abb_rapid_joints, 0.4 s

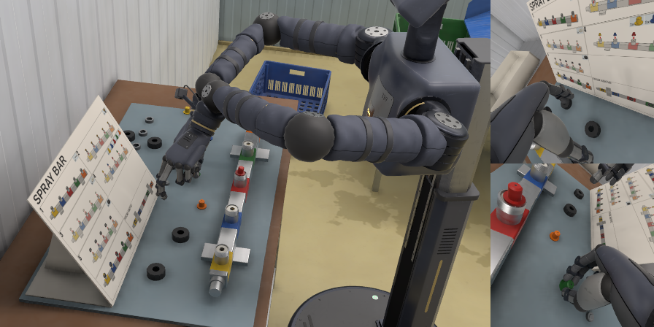R joints 84 42 -97 96 88 -43 -7, 558 -95 46, 0 0 -100, 50 87 0, 8, tips 15 34 124, 23 57 125, 7 58 125, -10 40 63, -21 39 57. L joints 106 20 -108 89 70 -89 110, 612 108 153, 0 0 -100, -76 -64 0, 92, tips 15 7 124, 24 -100 125, 6 -100 125, -10 -40 66, -21 -39 60. Torso joints 689. Camera 665 1330 1063, -14 -81 -57, -99 13 5
T_ROB_R: MoveAbsJ [83.8,41.9,-96.9,96.2,88.2,-42.9,-6.9], vmax, fine, tool0;
T_ROB_R: g_MoveTo 8.4;
T_ROB_R: Set_thumb [15.2,33.8,124.2];
T_ROB_R: Set_index [23.4,57.0,125.2];
T_ROB_R: Set_middle [6.6,57.5,124.9];
T_ROB_R: Set_ring [-9.8,40.0,63.4];
T_ROB_R: Set_little [-21.4,39.5,56.8];
T_ROB_L: MoveAbsJ [105.7,20.0,-108.5,89.3,69.8,-89.2,109.6], vmax, fine, tool0;
T_ROB_L: g_MoveTo 92.4;
T_ROB_L: Set_thumb [15.3,7.1,124.3];
T_ROB_L: Set_index [23.6,-100.3,125.4];
T_ROB_L: Set_middle [6.1,-100.2,125.3];
T_ROB_L: Set_ring [-10.0,-40.4,65.9];
T_ROB_L: Set_little [-21.2,-38.9,59.5];
Set_torso [689.2];

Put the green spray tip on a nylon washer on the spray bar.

T_ROB_R: MoveAbsJ [90.3,51.3,-96.3,112.6,86.6,-47.5,1.9], vmax, fine, tool0;
T_ROB_R: g_MoveTo 0.0;
T_ROB_R: Set_thumb [15.3,43.3,121.1];
T_ROB_R: Set_index [23.4,52.8,124.2];
T_ROB_R: Set_middle [6.3,52.7,122.9];
T_ROB_R: Set_ring [-9.8,40.0,58.8];
T_ROB_R: Set_little [-20.3,40.8,53.8];
T_ROB_L: MoveAbsJ [105.8,20.0,-108.5,89.2,69.8,-89.2,109.5], vmax, fine, tool0;
T_ROB_L: g_MoveTo 92.3;
T_ROB_L: Set_thumb [15.1,7.2,124.0];
T_ROB_L: Set_index [23.7,-100.6,125.1];
T_ROB_L: Set_ring [-10.0,-40.5,65.9];
T_ROB_L: Set_little [-20.9,-38.8,59.6];
Set_torso [688.2];
